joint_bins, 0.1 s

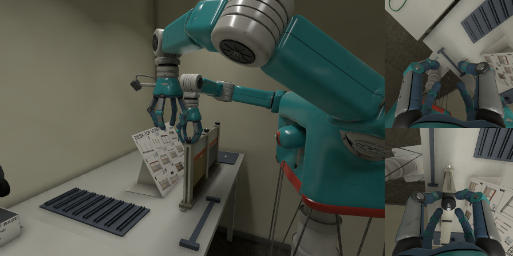R joints 96 33 -70 85 -83 95 -57, 473 -55 278, 0 0 -100, 63 -78 0, 38, tips 0 -26 123, 25 0 123, 0 26 123, -26 0 123. L joints 116 48 -90 81 -61 91 48, 499 152 373, 0 0 -100, 99 -11 0, 50, tips 0 32 123, 32 0 123, 0 -32 123, -32 0 123. Torso joints 398. Base. Camera 335 708 477, 16 -97 -19, -98 -17 3

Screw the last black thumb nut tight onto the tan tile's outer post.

127 128 129 129 127 129 88 78 128 128 128 128 128 128 128 128 128 128 128 128 128 128 128 128 128 128 128 101 128 128 128 128 128 128 128 128 128 128 128 128 128 128 128 128
